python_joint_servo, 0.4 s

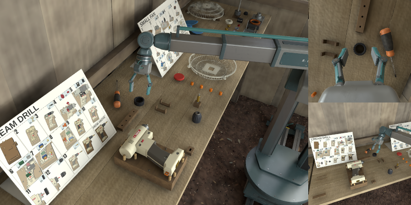R joints 68 90 194 194 25 -87 -83, 461 -762 71, 41 11 -91, 26 -97 0, 65. Torso joints 607. Base. Camera 1345 -275 920, -67 -31 -67, -46 89 5
arm.servo_j([1.186, 1.572, 0.194, 0.194, 0.431, -1.520, -1.455])
arm.gripper.move(0.065)
torso.move(0.607)
base.move(0.000, 0.000, 0.000)

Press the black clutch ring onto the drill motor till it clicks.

arm.servo_j([1.188, 1.554, 0.195, 0.195, 0.432, -1.507, -1.468])
